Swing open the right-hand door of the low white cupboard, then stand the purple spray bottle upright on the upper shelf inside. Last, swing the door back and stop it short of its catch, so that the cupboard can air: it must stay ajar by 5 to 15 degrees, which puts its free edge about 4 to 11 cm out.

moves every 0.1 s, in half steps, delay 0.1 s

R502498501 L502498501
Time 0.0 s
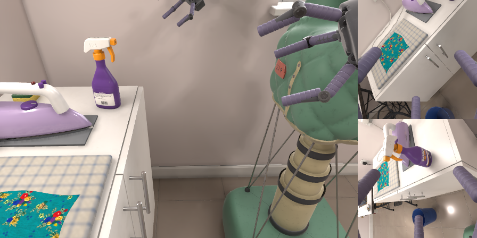C534 R489543465425553460478538590102e579436502 L532534335417547529538512592102e611425338

R502500501 L502500501
R502506501e498510499 L502506501e498510499
R502518501e498522499 L502518501e500522500
R502530501e500536500 L502530501e500536500
R502544501e500550500 L502544501e500548500
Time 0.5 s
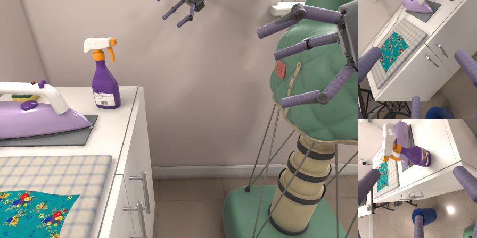C534 R489544465425553460478538590102e578437502 L532535335417547529538512592102e611426338

R503556499e497558501 L502556501e499558497
R502566501e493566502 L502566501e494566492
R502570501e491570501 L502570501e493570489
R502566501e494566500 L502564501e496566494
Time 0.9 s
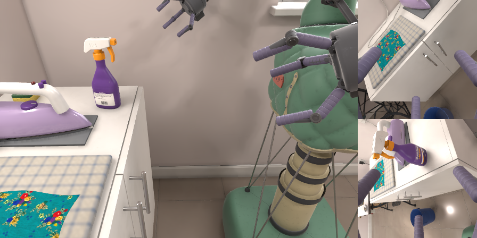C534 R489553465425553460478538590102e578446502 L532544335417548529539512592102e611434338

R502556501e496558501 L502556501e497558497
R504548501e497552501 L504550499e498552499
R504544501e500548500 L504544499e500548500
R502544501e500550500 L502544501e500548500
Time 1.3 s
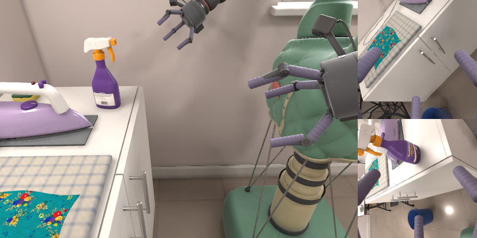C534 R489563465425553460478538590102e577455502 L532554335417547529538512592102e610444337

R502548501e498554499 L502548501e500552500
R502548501e500552500 L502548501e500552500
R503552499e497554501 L502550501e499554497
R502552501e498558499 L502552501e498556499
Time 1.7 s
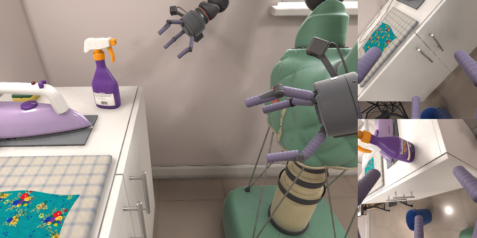C534 R489571465425553460478538590102e578463502 L532562335417548529538512592102e610452337

R503550499e498554499 L502550501e499554497
R502550501e498554499 L502552501e500556500
R502548501e498552499 L502548501e500554500
R502548501e498552499 L502548501e500552500
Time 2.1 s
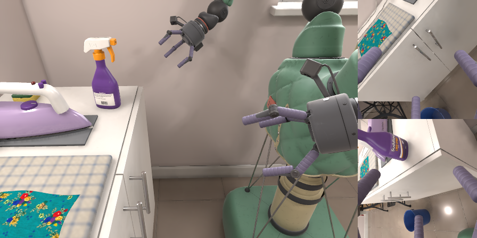C534 R489579465425553460478538590102e578472502 L532570335417547529538512592102e610460337

R502544501e500550500 L502544501e500548500
R502548501e498552499 L502548501e500552500
R502546501e498550499 L502546501e500550500
R502546501e497548501 L503544499e498548499
